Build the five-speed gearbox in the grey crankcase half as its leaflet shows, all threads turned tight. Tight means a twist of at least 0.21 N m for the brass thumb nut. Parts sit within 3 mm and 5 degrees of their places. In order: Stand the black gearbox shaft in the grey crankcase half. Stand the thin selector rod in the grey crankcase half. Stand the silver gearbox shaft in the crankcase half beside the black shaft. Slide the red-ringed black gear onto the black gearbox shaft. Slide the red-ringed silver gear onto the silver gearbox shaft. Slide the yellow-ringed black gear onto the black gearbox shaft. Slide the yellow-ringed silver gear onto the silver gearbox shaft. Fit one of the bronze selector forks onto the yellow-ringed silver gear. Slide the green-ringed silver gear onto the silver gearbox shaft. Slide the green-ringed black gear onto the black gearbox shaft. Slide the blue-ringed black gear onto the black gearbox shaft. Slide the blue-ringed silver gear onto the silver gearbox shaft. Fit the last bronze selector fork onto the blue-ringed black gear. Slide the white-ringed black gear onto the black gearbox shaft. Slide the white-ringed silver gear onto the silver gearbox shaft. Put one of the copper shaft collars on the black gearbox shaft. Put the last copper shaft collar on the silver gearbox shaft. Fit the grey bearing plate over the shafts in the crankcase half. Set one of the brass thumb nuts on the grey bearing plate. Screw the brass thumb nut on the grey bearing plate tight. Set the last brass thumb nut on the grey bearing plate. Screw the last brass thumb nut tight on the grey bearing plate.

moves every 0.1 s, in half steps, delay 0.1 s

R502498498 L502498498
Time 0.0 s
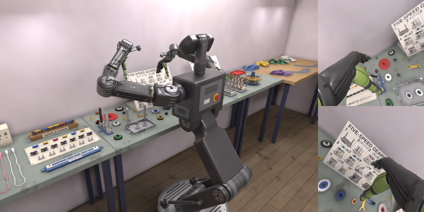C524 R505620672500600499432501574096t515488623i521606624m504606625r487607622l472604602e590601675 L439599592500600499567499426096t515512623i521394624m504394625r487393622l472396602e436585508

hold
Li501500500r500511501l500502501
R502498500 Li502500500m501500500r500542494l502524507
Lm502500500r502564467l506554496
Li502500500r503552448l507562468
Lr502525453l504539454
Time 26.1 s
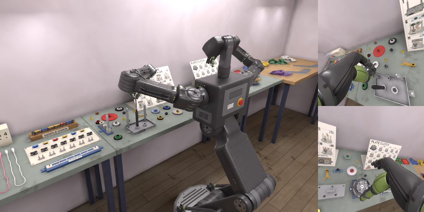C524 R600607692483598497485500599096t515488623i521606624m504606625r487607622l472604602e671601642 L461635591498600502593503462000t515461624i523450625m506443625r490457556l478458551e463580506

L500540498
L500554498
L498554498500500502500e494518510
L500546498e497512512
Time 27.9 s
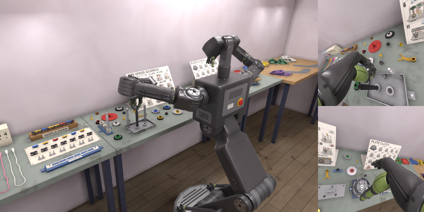C524 R600607692483598498485500599096t515488623i521606624m504606625r487607622l472604602e671601642 L461655591497600502593504463000t515461624i523450625m506443625r490457556l478458551e461587510

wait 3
Lt499496499i499500500m500504498
Lt500501500i500499500m500500501
Lt500502500i500498500m500498500
Lt500504500i501496500m500496500
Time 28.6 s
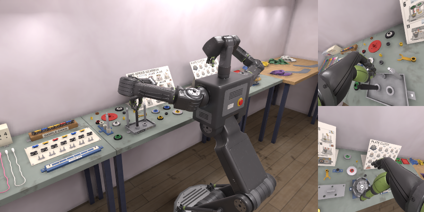C524 R600607692483598497485500599096t515488623i521606624m504606625r487607622l472604602e671601642 L461655591497600502593504463000t515461624i523450625m506443626r490457556l478458551e461587510

Lt500510500i501486501m500490499r500501502l500501501
Lt500511500i501482500m500487499r500503503l501503503
Li500487500m500493500r500502506l501502505
Lm500499500r500501504
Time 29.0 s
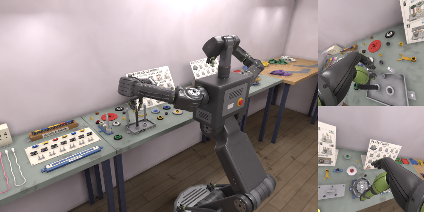C524 R600607692483598497485500599096t515488623i521606624m504606625r487607622l472604602e671601642 L461656591497600502593504463019t515470624i524438625m506434625r490458558l478460552e461587510

Lr500500503l500500502
Lr500500502l500500502
Lr500500502
Lr500500502
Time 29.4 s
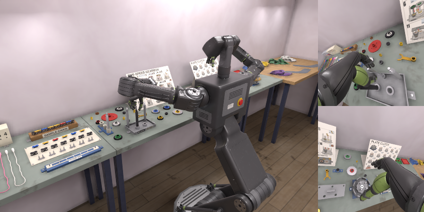C524 R600607692483598498485500599096t515488623i521606624m504606625r487607622l472604602e671601642 L461656591497600502593504463026t515474624i524433625m506432625r490460562l478461556e461587510

Lr500500502l501500502
Lr500500502
Lr500500502
L500494498l500500501
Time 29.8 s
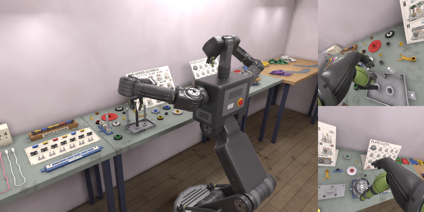C524 R600607692483598498485500599096t515488623i521606624m504606625r487607622l472604602e671601642 L461656591497600502593504463027t515474624i524433625m506433625r490460565l479461558e461587510

L500478498
L500460498
L502440498500498500500
L496430494500494500500e508470492
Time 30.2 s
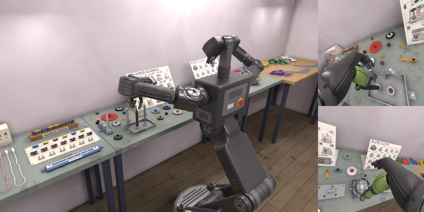C524 R600607692483598497485500599096t515488623i521606624m504606625r487607622l472604602e671601642 L461652591497600502593504463027t515474624i524433625m506433625r490460566l479461559e461586509

L475442483500484498500e507474488
L453462470500472498500t500505500i500495500m500495500e505486484
L432480457500470498500
L418488450500472498500
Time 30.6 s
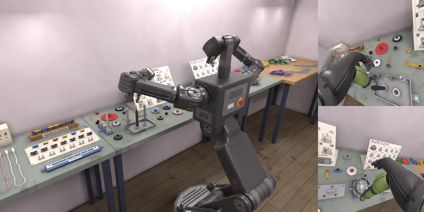C524 R600607692482598498485500599096t515488623i521606624m504606625r487607622l472604602e671601642 L456640588497600501596503474028t515475624i524432625m506432625r490460566l479461559e463581506

L412492446500474498500
L412494446500476498500
L412498446500476500500e501512474
L414502448498474500500e501506480
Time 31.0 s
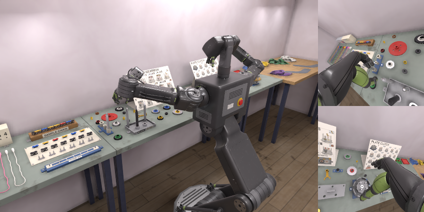C524 R600607692483598498485500599096t515488623i521606624m504606625r487607622l472604602e671601642 L438638578499600501600501493036t515479624i524428625m506428625r490460566l479461559e462585498

L422508451500474500500e501504488
L434514457500474500500e500508494
L457516470500476500500
L479514485500480500500
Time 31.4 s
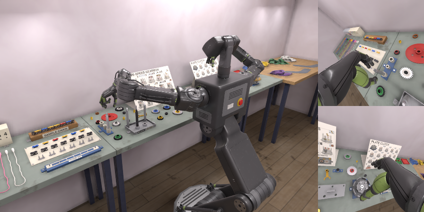C524 R600607692483598498485500599096t515488623i521606624m504606625r487607622l472604602e671601642 L422640569500600500600500510036t515479624i524428625m506428625r490460566l479461559e463586495

L494506496
L500500498
hold
hold
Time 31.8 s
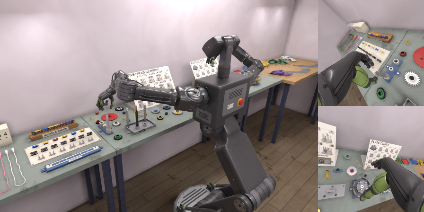C524 R600607692483598498485500599096t515488623i521606624m504606625r487607622l472604602e671601642 L418642566500600500598500521036t515479624i524428625m506428625r490460566l479461559e462587496

hold
L500500498
L500514498
L500528498
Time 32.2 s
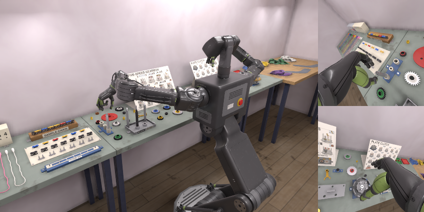C524 R600607692483598498485500599096t515488623i521606624m504606625r487607622l472604602e671601642 L418643566500600500598500521036t515479624i524428625m506428625r490460566l479461559e462587496

L502534498
L502532498
L500530498
L500532498
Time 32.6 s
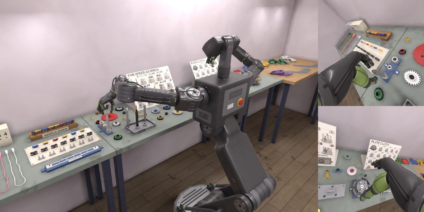C524 R600607692483598498485500599096t515488623i521606624m504606625r487607622l472604602e671601642 L418649566500600500598500521036t515479624i524428625m506428625r490460566l479461559e462589496

L502532498
L502528498
L500514498
L500504498
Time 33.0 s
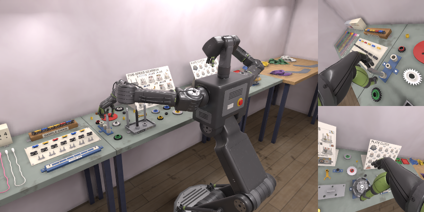C524 R600607692483598498485500599096t515488623i521606624m504606625r487607622l472604602e671601642 L418657566500600500598500521036t515479624i524428625m506428625r490460566l479461559e461592497

hold
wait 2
Lt500495500i500503500m500504500
hold
Lt500495500i500503500m500504500
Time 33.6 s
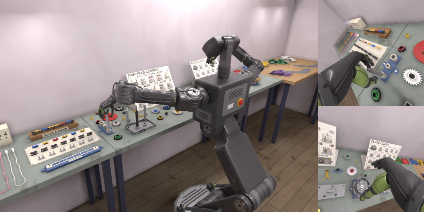C524 R600607692483598498485500599096t515488623i521606624m504606625r487607622l472604602e671601642 L418657566500600500598500521033t515477624i524429625m506429625r490460566l479461559e461592497

Lt500496500i500503500m500504500
Lt500496500i500503500m500504500
Lt500496500i500503500m500504500
Lt500496500i500503500m500505500
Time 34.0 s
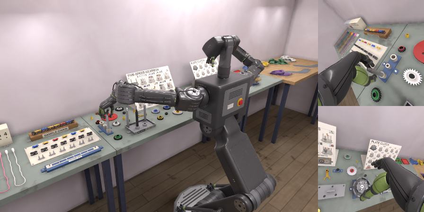C524 R600607692483598498485500599096t515488623i521606624m504606625r487607622l472604602e671601642 L418657566500600500598500521023t515471624i524433625m506434625r490460566l479461559e461592497

Lt500496500i500503500m500504500
Lt500496500i500503500m500505500
Lt500496500i500503500m500505500
Lt500496500i500503500m500505500
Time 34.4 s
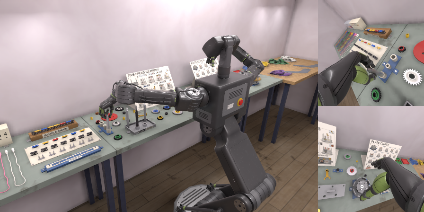C524 R600607692483598498485500599096t515488623i521606624m504606625r487607622l472604602e671601642 L418657566500600500598500521014t516467624i524436625m506439625r490460566l479461559e461592497

Lt499501500i500503501m500499500
Lt500496499i499500500m500502499
Lt501488496i499503499m500506497r500500498l500499498
Lt502480493i499507497m500510496r500500497l501500497
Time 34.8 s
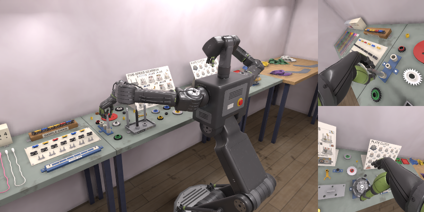C524 R600607692483598498485500599096t515488623i521606624m504606625r487607622l472604602e671601642 L418657566500600500598500521012t515466624i523438625m506440626r490460566l479461559e461592497

Lt501487495i499505498m500508497
Lt500487496i499506498m500508497r500500497l501499498
Lr500500497l501500498
Ll500500498
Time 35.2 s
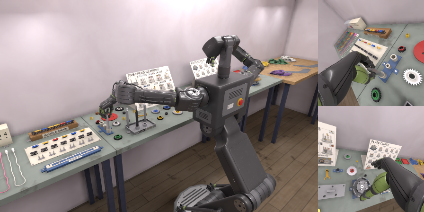C524 R600607692483598498485500599096t515488623i521606624m504606625r487607622l472604602e671601642 L418657566500600500598500521009t516464624i523439625m507441625r490460562l479460556e461592497

Lm499508496r500500497l500500498
L502490500
L502480500r500499497l500499498
L502464498t501486495m500509496l500499498e502484502
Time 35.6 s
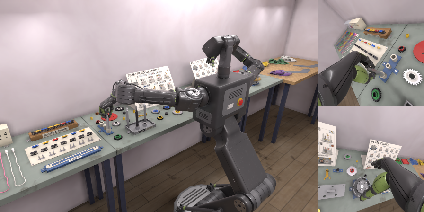C524 R599607692483598498485500599096t515488623i521606624m504606625r487607622l472604602e671601642 L418656566500600500598500521009t516464624i523439625m506441625r490460559l479460554e461592497

L502450496t501484494i499507498
L502438498500500500500t501482493i499508497m500510495r499499498l500499498
L502434500t501481492m499511495
L500440500l500499499
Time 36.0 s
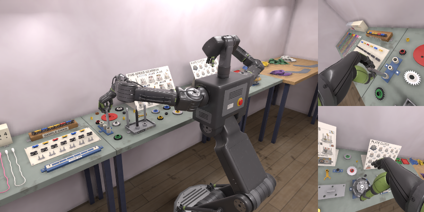C524 R600607692483598498485500599096t515488623i521606624m504606625r487607622l472604602e671601642 L418646566500600500598500521009t516463624i524439625m507441625r490459557l478459551e462589496

L502450498r500498499
L502464498
hold
hold
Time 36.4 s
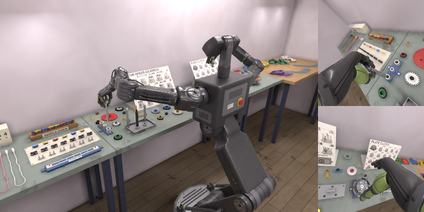C524 R600607692483598498485500599096t515488623i521606624m504606625r487607622l472604602e671601642 L418637566500600500598500521008t516463623i524439625m506441625r490457556l478458551e462586496

Lt500483493i498509497
hold
L502496498
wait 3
L510476502500506500500
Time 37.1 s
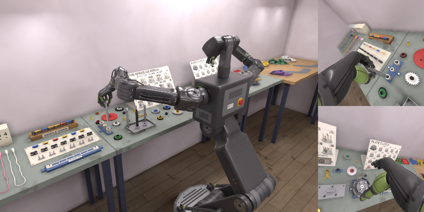C524 R600607692483598498485500599096t515488623i521606624m504606625r487607622l472604602e671601642 L418637566500600500598500521008t516463623i523439625m506442625r490457556l478458551e462586496

L520452505500510502500e506480496
L536432510500512502500e508472498
L553424514498514502500e508470502
L565420519498514502500e508468508
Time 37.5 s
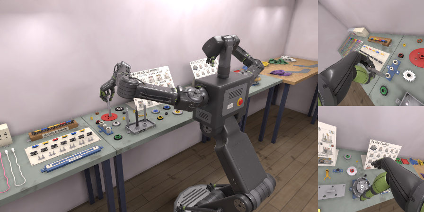C524 R599607692483598498485500599096t515488623i521606624m504606625r487607622l472604602e671601642 L423627567499600500599501514008t516463623i523439625m506442625r490457556l478458551e463583495

L571424523498512502500e509468514
L579434527500512500500t499483493e511466518
L587446528500514500500e511464522
L593462530500514502500e509468526
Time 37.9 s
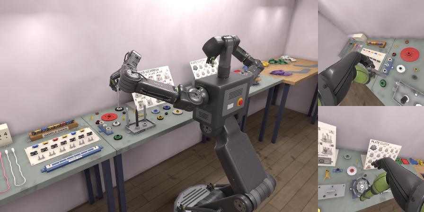C524 R600607692483598497485500599096t515488623i521606624m504606625r487607622l472604602e671601642 L439612573498600499600502504008t516463623i523439625m506442625r490457556l478458551e465576497

L597478530500514502500e509470532
L595504530498514502500e507478534
L591526530498514502500e504484538
L581550526500512500500e500496540
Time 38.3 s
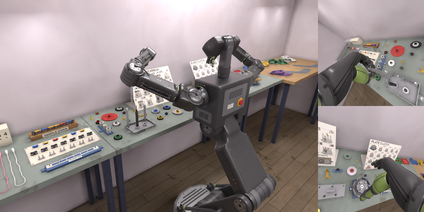C524 R600607692483598497485500599096t515488623i521606624m504606625r487607622l472604602e671601642 L460610580495600499600505494008t516463623i523439625m506442625r490457556l478458551e467570503

L569566523500512500500e496504536
L553580516500512500500e494516536
L538584510500512502500e491522532
L524576505500510500500e489524525
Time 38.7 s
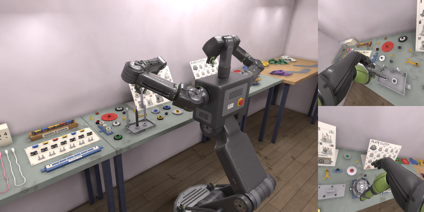C524 R600607692483598497485500599096t515488623i521606624m504606625r487607622l472604602e671601642 L473626584494600499599506485008t516463623i523439625m506442625r490457556l478458551e467570511

L512560501500508500500e491522514
L504532498
L502510496500502500500t499483493m500512494
hold
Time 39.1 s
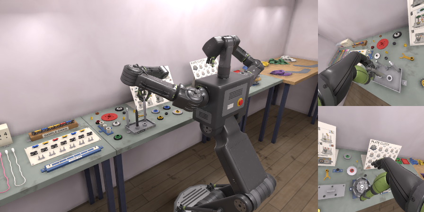C524 R600607692483598497485500599096t515488623i521606624m504606625r487607622l472604602e671601642 L476637585494600499598506480008t516463623i523439625m506442625r490457556l478458551e465575515

hold
hold
L498516498
L498538496
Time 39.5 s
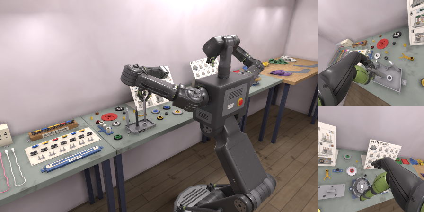C524 R600607692482598498485500599096t515488623i521606624m504606625r487607622l472604602e671601642 L476637585494600499598506480008t516463623i523439625m506442625r490457556l478458551e465575515

L498552496
L498554498
L500546498502500502500
L500532496e499510512
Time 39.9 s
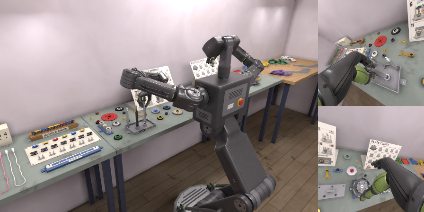C524 R600607692483598497485500599096t515488623i521606624m504606625r487607622l472604602e671601642 L475649585494600499598506480008t516463623i523439625m506442625r490457556l478458551e463580517

L500522496
L502516498t498482494i499508498
hold
L500500498
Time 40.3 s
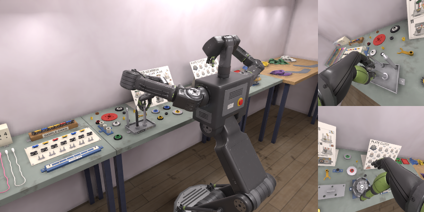C524 R600607692483598498485500599096t515488623i521606624m504606625r487607622l472604602e671601642 L476654585493600499598507480008t515464624i524439625m506442625r490457556l478458551e463582519

hold
hold
L500504496
L500510496
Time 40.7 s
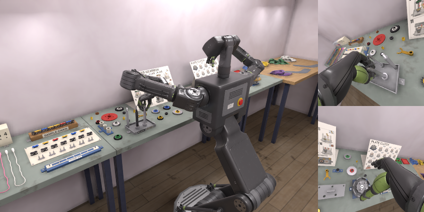C524 R600607692483598497485500599096t515488623i521606624m504606625r487607622l472604602e671601642 L476654585493600500598507480008t515464624i524440625m506442625r490457556l478458551e463582520

L500512498t501482493i499506498
L498510498
hold
L500500496
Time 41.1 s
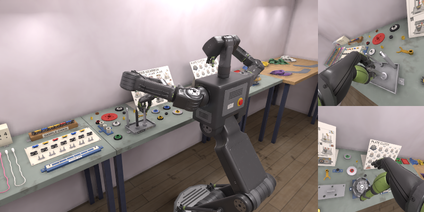C524 R600607692483598497485500599096t515488623i521606624m504606625r487607622l472604602e671601642 L475657585493600500598507480008t515463624i524439625m506441625r490457556l478458551e463584520

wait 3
L500502498t500491497i499504499m500507497
Lt500501500i500501500m500501500
Lt500502500i500498500m500498500
Lt500504500i500496500m500496500
